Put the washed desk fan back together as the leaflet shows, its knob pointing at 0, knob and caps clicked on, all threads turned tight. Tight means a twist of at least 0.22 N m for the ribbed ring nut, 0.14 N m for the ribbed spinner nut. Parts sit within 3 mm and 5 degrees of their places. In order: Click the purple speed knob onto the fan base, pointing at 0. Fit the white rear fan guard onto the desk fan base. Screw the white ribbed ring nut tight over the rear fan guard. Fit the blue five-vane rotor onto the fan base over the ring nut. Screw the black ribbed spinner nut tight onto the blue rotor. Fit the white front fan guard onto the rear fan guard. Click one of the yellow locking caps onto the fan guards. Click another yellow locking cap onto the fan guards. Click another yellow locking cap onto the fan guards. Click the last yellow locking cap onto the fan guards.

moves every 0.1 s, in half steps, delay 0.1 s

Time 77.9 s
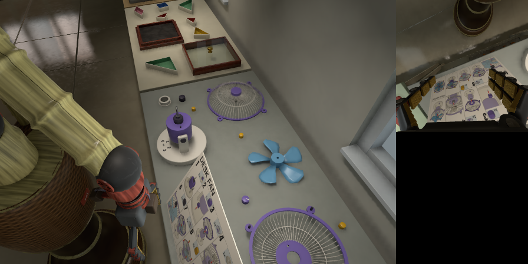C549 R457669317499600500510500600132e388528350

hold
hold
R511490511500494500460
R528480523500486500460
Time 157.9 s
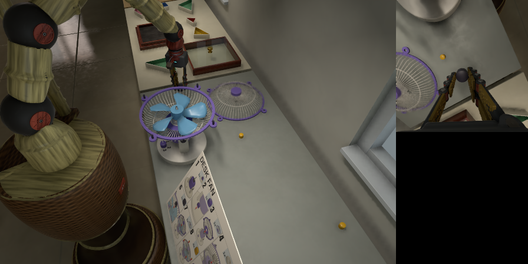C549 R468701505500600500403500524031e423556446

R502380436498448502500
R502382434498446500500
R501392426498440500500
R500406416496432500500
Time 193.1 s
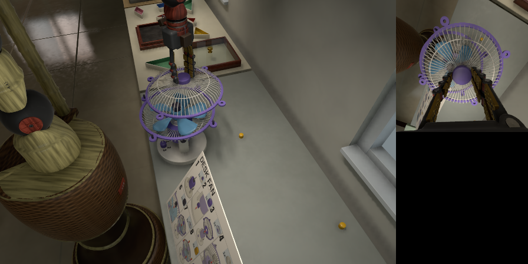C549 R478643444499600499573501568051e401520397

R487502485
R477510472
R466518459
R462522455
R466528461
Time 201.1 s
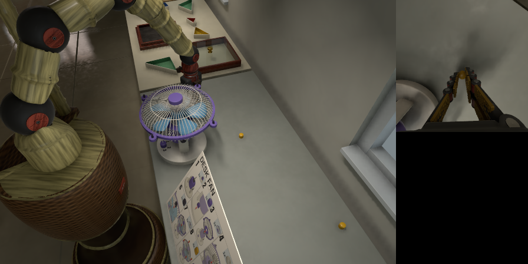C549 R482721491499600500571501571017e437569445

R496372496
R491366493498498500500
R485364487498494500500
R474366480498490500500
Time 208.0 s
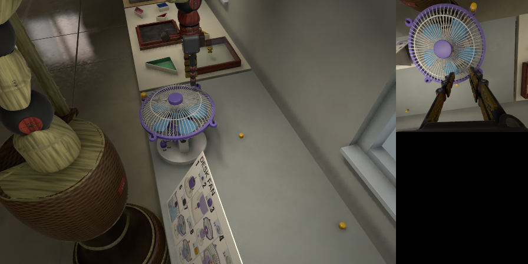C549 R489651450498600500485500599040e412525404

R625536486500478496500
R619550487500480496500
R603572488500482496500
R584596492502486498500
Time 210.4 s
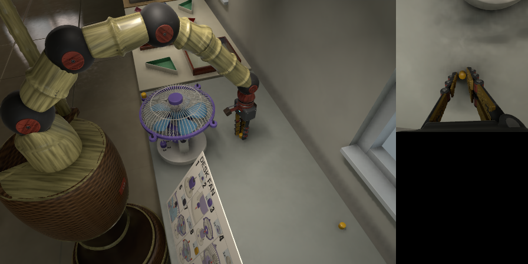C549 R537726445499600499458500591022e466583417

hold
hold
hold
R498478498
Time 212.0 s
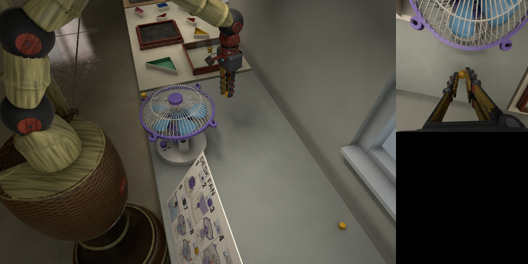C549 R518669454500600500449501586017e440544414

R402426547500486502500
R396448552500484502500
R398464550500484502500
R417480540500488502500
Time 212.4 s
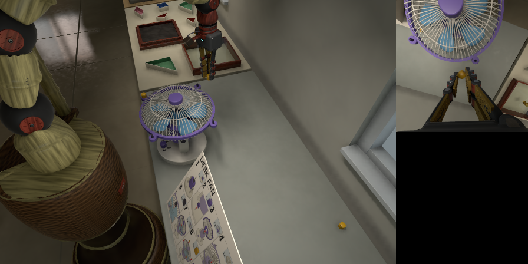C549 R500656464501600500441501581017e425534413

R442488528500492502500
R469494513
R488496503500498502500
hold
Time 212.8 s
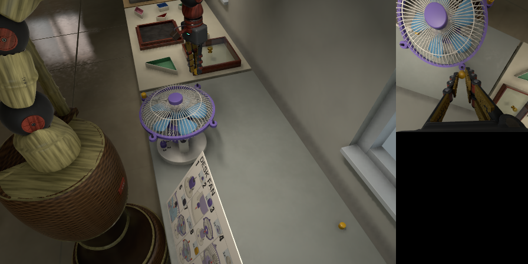C549 R490654469500600499437501578017e418530414

hold
hold
hold
hold
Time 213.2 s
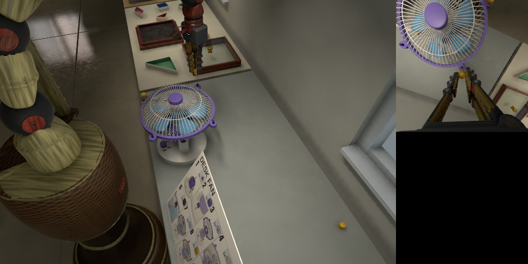C549 R490654469500600499437500578017e418530414

hold
R498496500
hold
R496496498
hold
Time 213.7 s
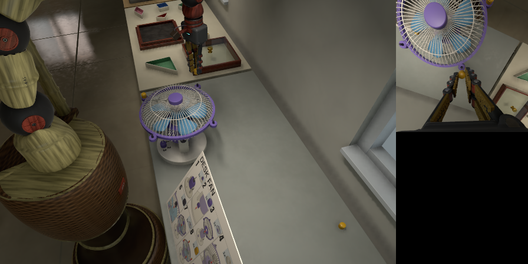C549 R490654469500600499437500578017e418530414

hold
R498508498
R500524498
R500540498
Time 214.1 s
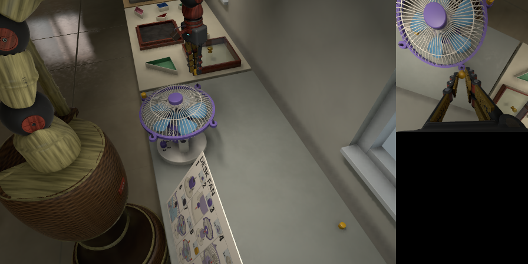C549 R490656469500600499437500578017e418531414

R500544498
R498542498
R498532498
R496516498
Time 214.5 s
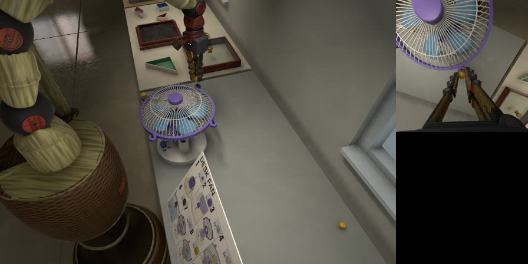C549 R490665469499600499437500578017e422534417

hold
hold
hold
hold
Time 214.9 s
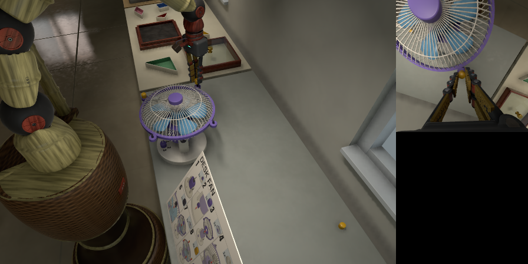C549 R490666469500600499437500578017e422535418

hold
hold
R500498496
hold
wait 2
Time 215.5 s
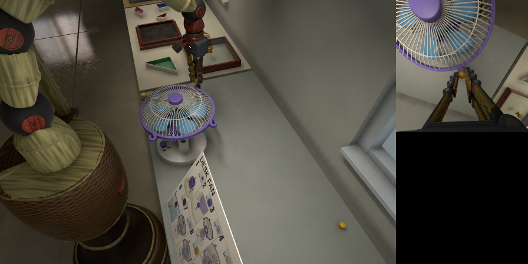C549 R490667469500600499437500578017e423535418

R498500500
R498504500
R498506498
R498504498
R498502498
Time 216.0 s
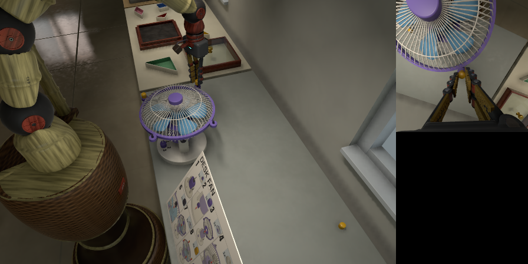C549 R490668469499600499437500578017e423535418

hold
hold
hold
R498504498
R498512498
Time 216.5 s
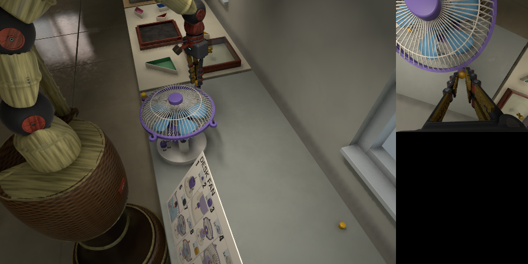C549 R490669469499600499437500578017e423536418

R498518498
R498516498
R500516498
hold
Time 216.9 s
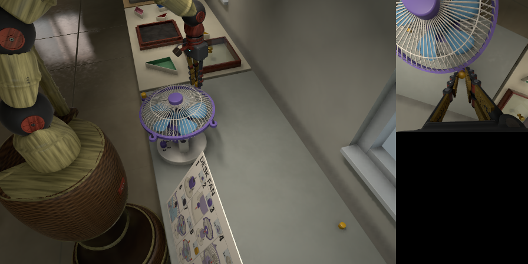C549 R490670469500600499437500578017e424537419

hold
R498504498
R496494498
R498492498
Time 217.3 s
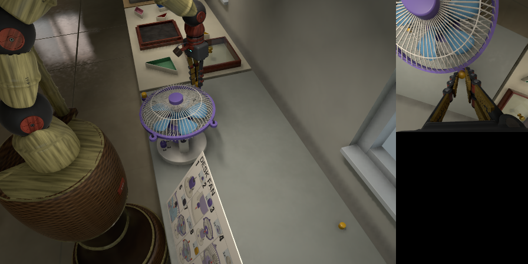C549 R490670469499600499437500578017e425537419

hold
hold
R498492498502500498512
hold
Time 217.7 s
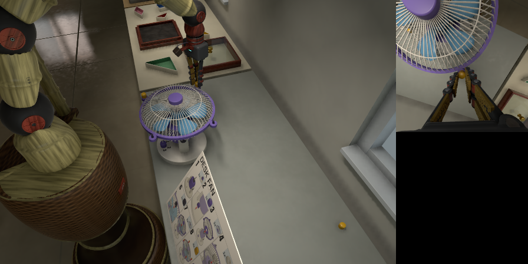C549 R490670469499600499437500578017e424536419

R498492498500500500500
hold
hold
hold
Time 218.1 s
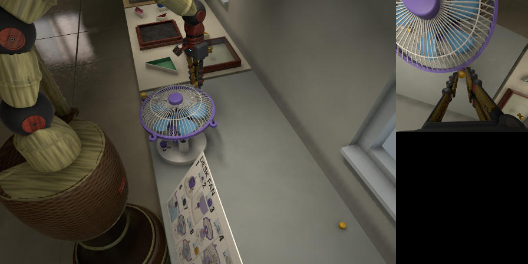C549 R490670469500600499437500578023e424536419

hold
hold
R498486498
R498466498
R501440488500494500500
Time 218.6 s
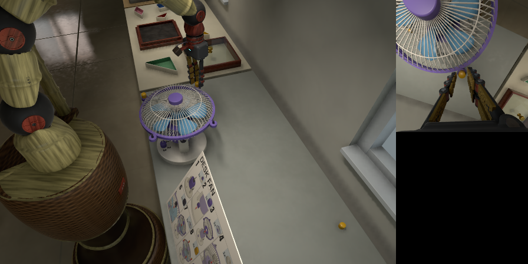C549 R490669469499600499437500578030e423536418

R501422468500486500500
R504428435500470498510
R509450399498452498500
R512474374496438500500
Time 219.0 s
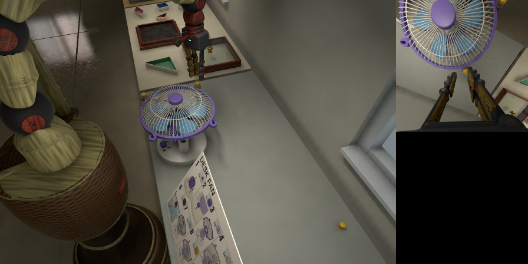C549 R491658466500600499432500574030e418530412

R515488364494432501500
R515496362494432501500
R515498360494432501500
R513498360494432501500
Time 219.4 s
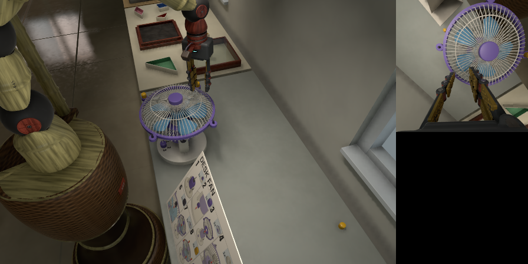C549 R494653438501600498406502534040e414525400

R513500360494430501500
R513512362494432501500
R513528364492434501500
R513556382492442501500
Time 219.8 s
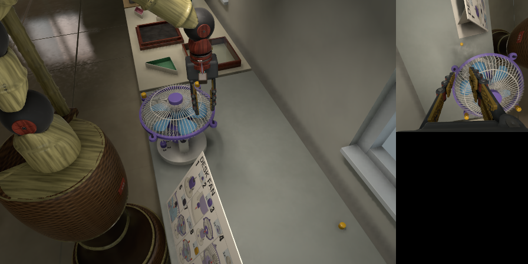C549 R496654414502600497400501492040e413523390

R509588409494456501500
R504614439496470500500
R502630462496482500500
R500634478498488498500
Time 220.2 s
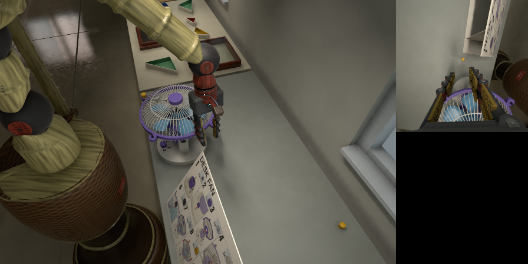C549 R499667392502600495409500458040e421528386

R499638486498494498500
R497634490500496498500
R497630494
R496612498
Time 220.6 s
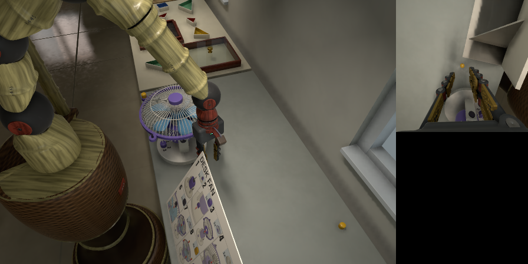C549 R499697388502600494413498450040e438542387

R498584500
R498550500
R498520500
R496504500500500498500
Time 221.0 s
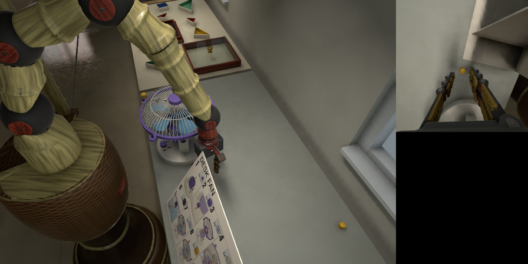C549 R499715388502600494413499450040e448553387

hold
R498498498
R498500498
R500518496
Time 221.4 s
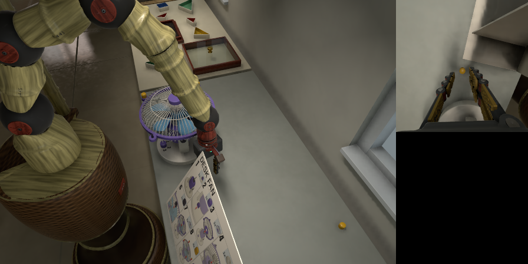C549 R499716388503600494413499450040e449554388

R500536496500500500467
R498546496
R500542498
R498524498
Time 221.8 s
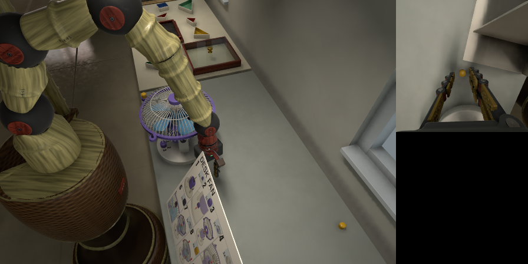C549 R499721388502600494413499450040e452558388

R498508498
hold
R496496498
hold
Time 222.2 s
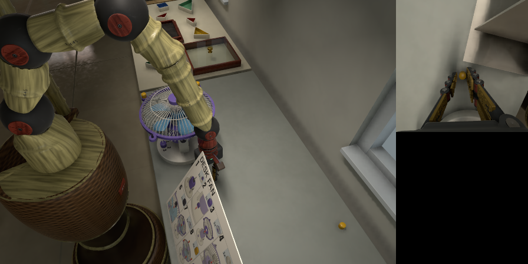C549 R499726387502600494413499450022e454561388

hold
hold
hold
R498476498
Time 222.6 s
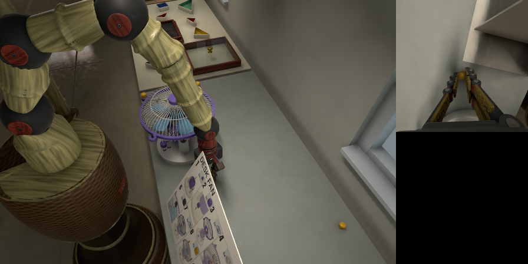C549 R499726387502600494413499450017e454561388

R498450498
R500412498
R498386498500502500500
R504368502500508500500
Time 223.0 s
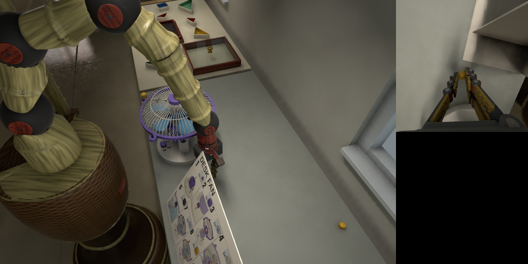C549 R499718387503600494413499450017e449554388

R510368503502520502500
R527388510504550502500
R544412514506578499500
R548434518506594499500
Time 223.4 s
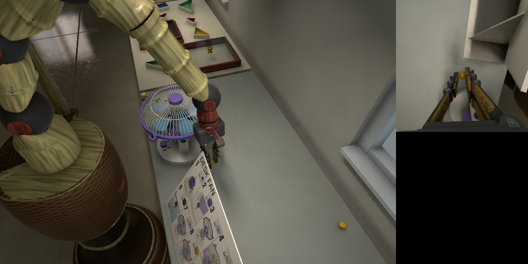C549 R501693388503600495407501464017e436540386

R544440520506598499500
R534442523506600499500
R526442524506600499500
R518444524504600500500
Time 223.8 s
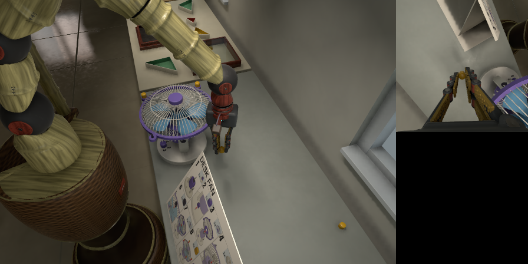C549 R510682392501600497402501522017e435537387

R515444527504600502500
R509446529504600502500
R503448530504600502500
R495454531504600502500
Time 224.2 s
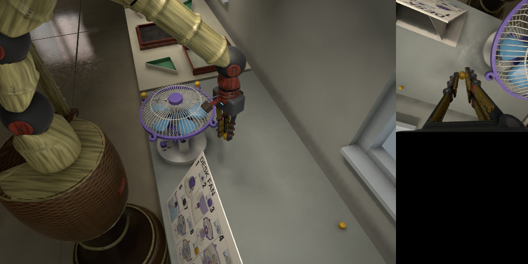C549 R514670398499600499446500584017e433535388

R487456531504600504500
R481462534503600506500
R475464534503600506500
R469466537503598506500
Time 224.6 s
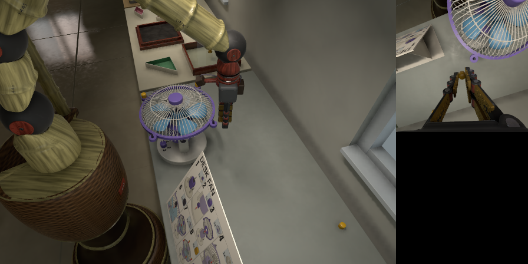C549 R513662405497600502513498599017e429531390

R465466535503594506500
R469470529501576506500
R474480521501554506500
R485490511500530504500
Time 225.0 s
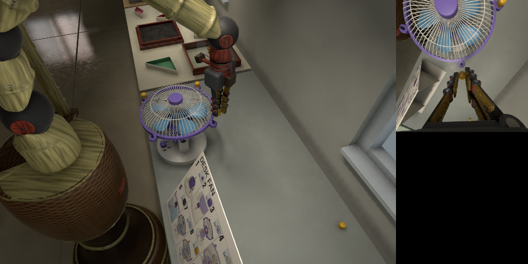C549 R508656412496600505565499576017e424528391

hold
hold
R498496496
hold
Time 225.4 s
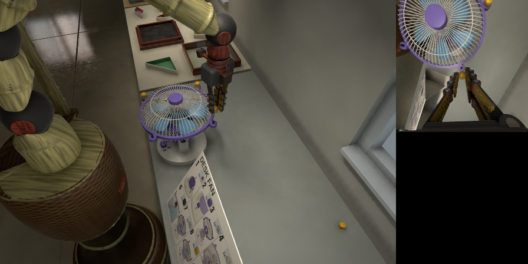C549 R505655414495600505578501562017e423528391

hold
R496518500
R494542503
R490558503
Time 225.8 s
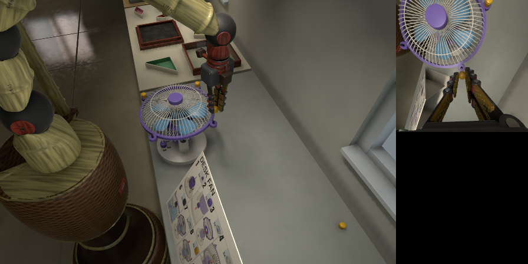C549 R505656414495600505578501563017e423528391

R492550501
R492530499
hold
hold
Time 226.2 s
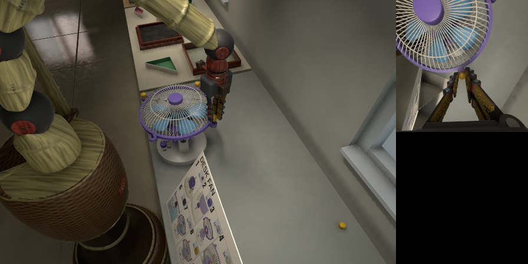C549 R504666415494600505578501563017e427531393

hold
hold
R500502498
R498506498
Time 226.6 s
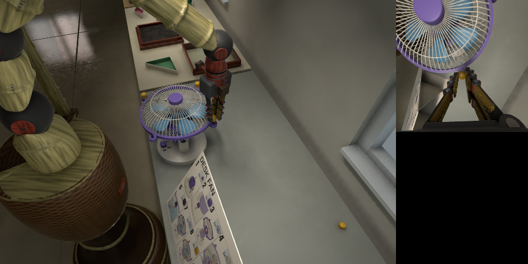C549 R504666415495600505578501563017e427531393

R498508498
R498506498
hold
hold
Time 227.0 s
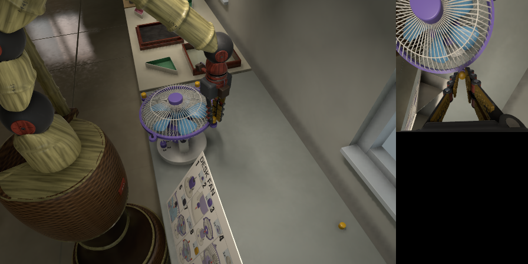C549 R504668415495600505578501563017e428532393

hold
R498504498
R498512498
R498520498
